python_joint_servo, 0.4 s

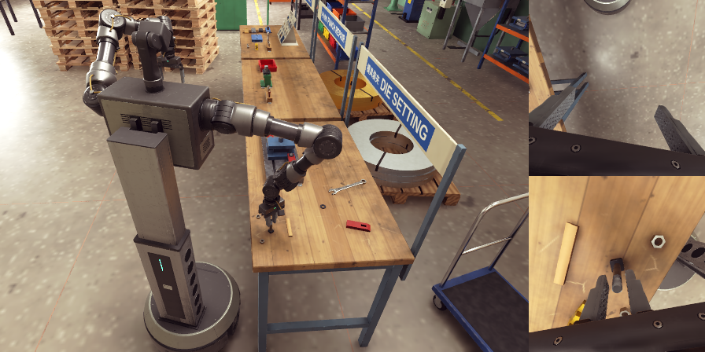R joints 36 86 -129 131 4 -45 37, 68 -442 62, 0 0 -100, -79 61 0, 25. L joints 125 19 -126 83 -72 35 149, 590 229 446, 0 0 -100, 0 100 0, 110. Torso joints 929. Base. Camera -960 -649 1163, 76 18 -62, 24 -97 1
right.servo_j([0.627, 1.504, -2.254, 2.295, 0.075, -0.779, 0.645])
right.gripper.move(0.025)
left.servo_j([2.182, 0.335, -2.193, 1.446, -1.254, 0.616, 2.598])
left.gripper.move(0.110)
torso.move(0.929)
base.move(0.000, 0.000, 0.000)

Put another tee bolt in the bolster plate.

right.servo_j([0.492, 1.469, -2.123, 2.253, 0.079, -0.773, 0.655])
left.servo_j([2.182, 0.333, -2.193, 1.443, -1.255, 0.618, 2.597])
